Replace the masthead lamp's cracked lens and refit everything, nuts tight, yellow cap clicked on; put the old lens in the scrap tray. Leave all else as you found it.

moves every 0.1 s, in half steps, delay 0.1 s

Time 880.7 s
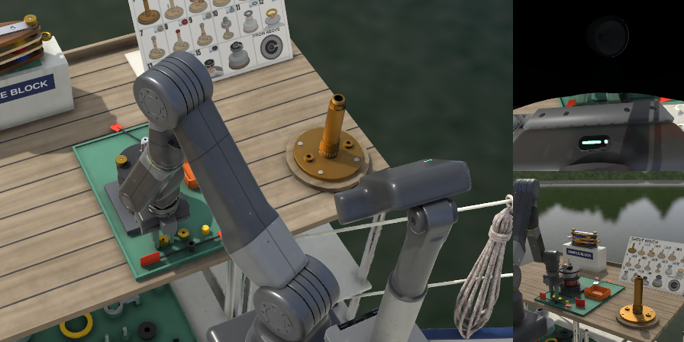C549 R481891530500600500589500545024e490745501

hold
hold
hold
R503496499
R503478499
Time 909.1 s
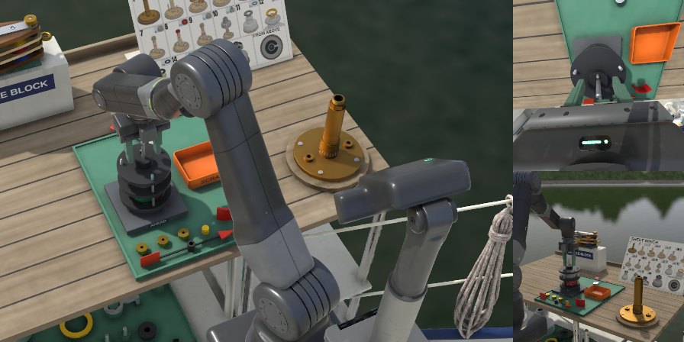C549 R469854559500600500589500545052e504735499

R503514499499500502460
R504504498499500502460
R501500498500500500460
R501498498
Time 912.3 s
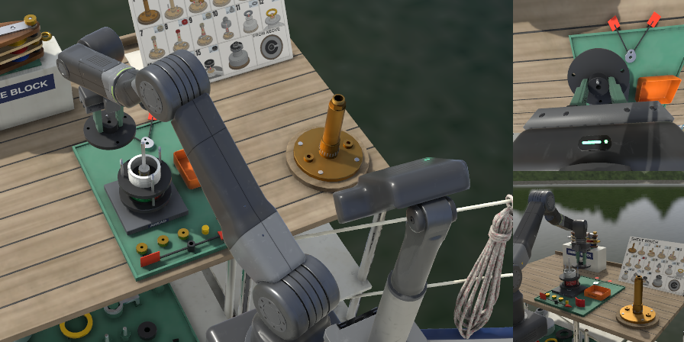C549 R446867589500600500589500546037e487762520

R495602508
R498586503
R501556498
R504530498
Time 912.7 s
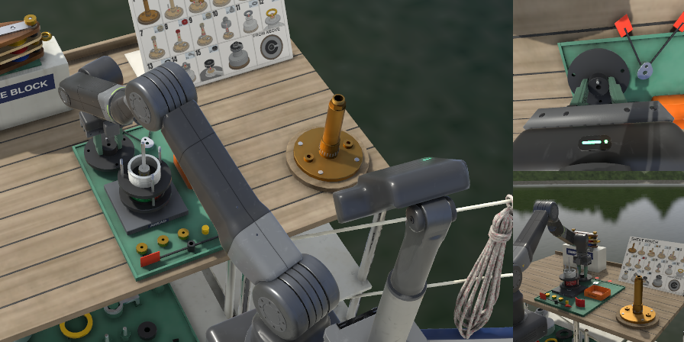C549 R445886591500600500589500546037e482773525

R503514499
R503510499
R501504498
R501500498
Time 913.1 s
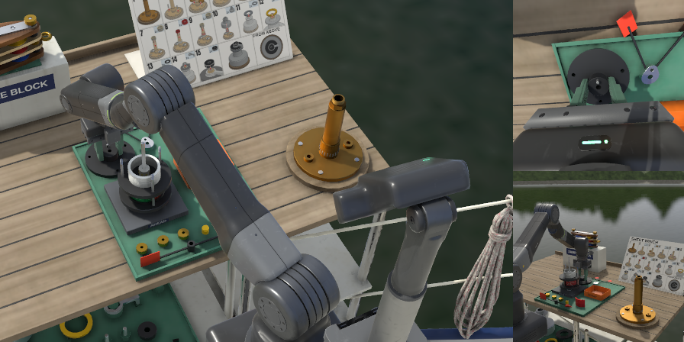C549 R445889591500600500589500546037e482775526

hold
hold
R501498498500500500515
hold
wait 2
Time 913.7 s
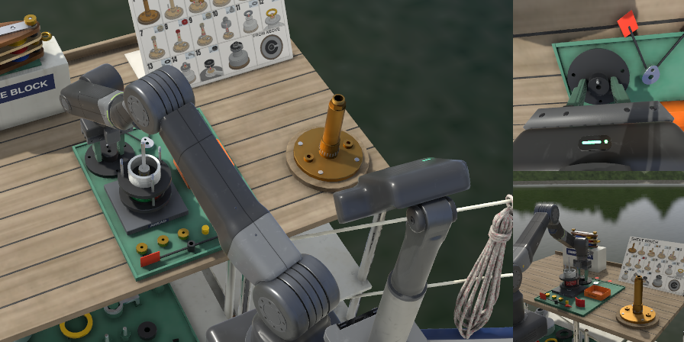C549 R444889591500600500589500546052e482775526

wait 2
R503494499
R503484499
R503468499
R501452498
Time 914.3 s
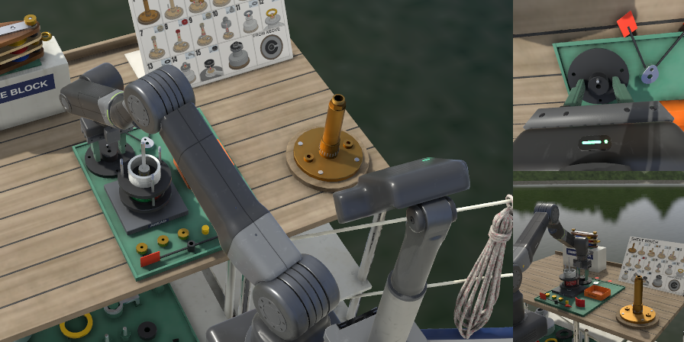C549 R445886591500600500589500546052e482773525

R509436489500500500533
R522424474
R535412454
R546402437
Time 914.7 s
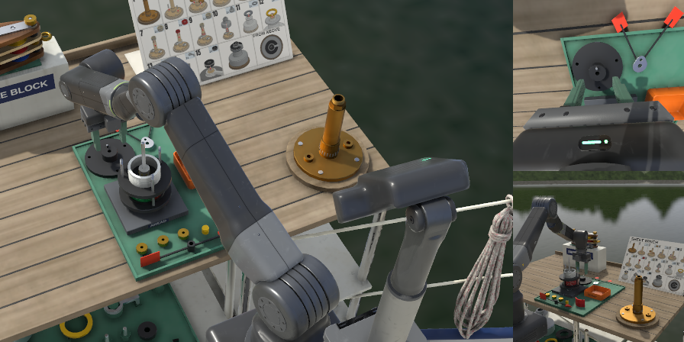C549 R447872587500600500589500546069e488760519

R553396430
R557396427500502500500
R556400425
R558406423
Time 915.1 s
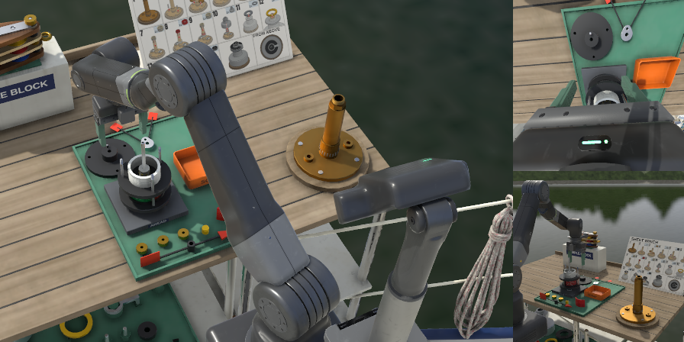C549 R459851573500600501589500545085e501739503

R551424433
R541450448
R524486468
R510522485
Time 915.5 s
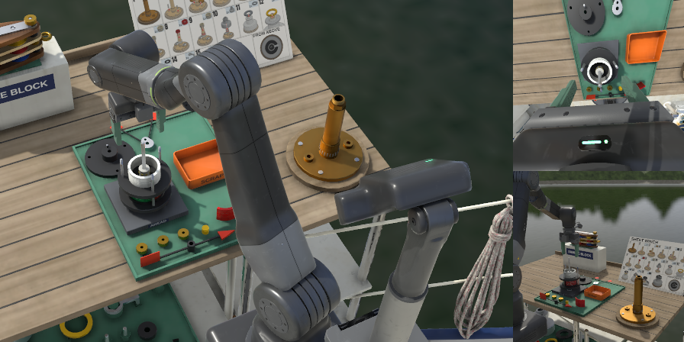C549 R469837559500600501589500545085e510729492

R502546497
R502558501
R503560499
R501558498
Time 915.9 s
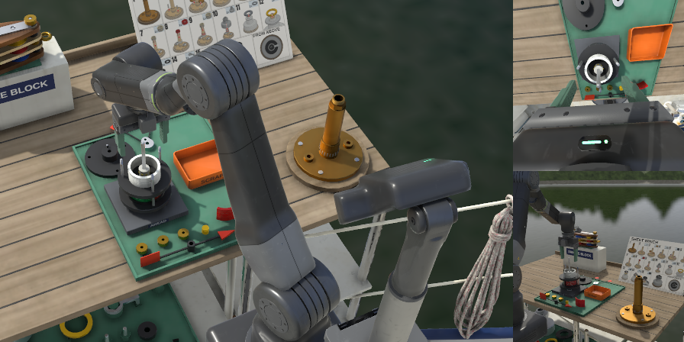C549 R469849559500600500589500545085e506733497

R501554498
R501546498
R503536499
R504524498
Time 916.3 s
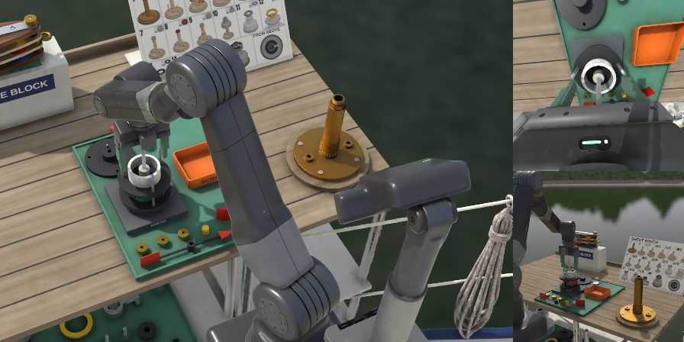C549 R469859559500600500589500545085e502737501

R501512498500500500495
hold
hold
hold
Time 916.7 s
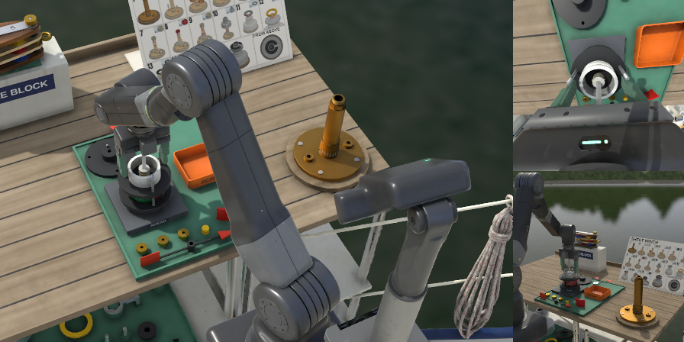C549 R469861559500600500589500545085e501738501

R503498499500500500495
hold
R501500498502500501495
hold
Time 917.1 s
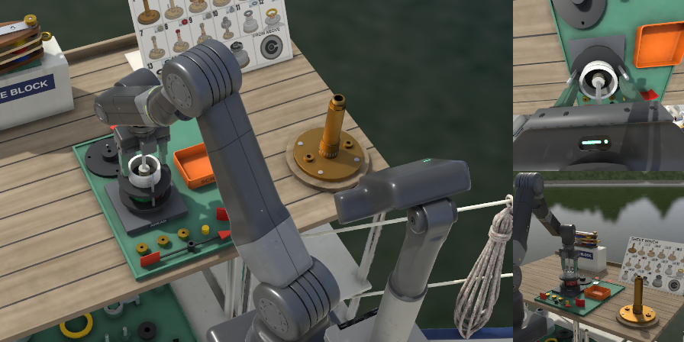C549 R469861559500600500589500545072e501737501

R502498497500500500495
hold
R503498499500500500495
hold
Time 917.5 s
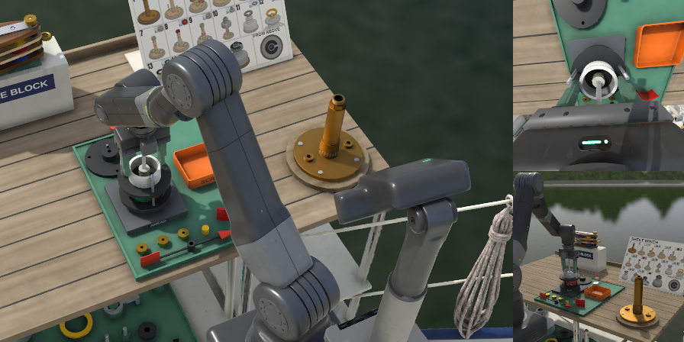C549 R469861559500600500589500545071e501737501

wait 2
R501482498
R501462498
R501436498
R501416498
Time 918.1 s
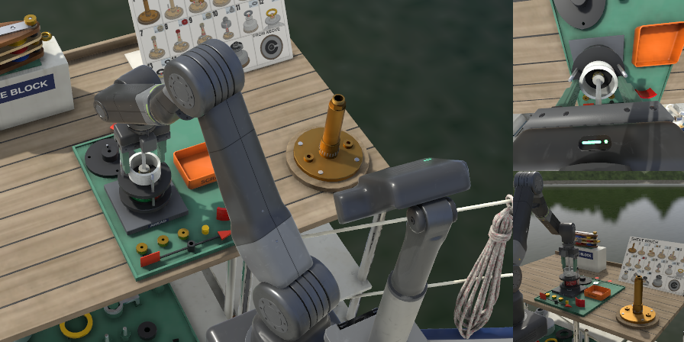C549 R469856559500600500589500545071e504734498

R501408498
R506408499
R518412502
R537422505
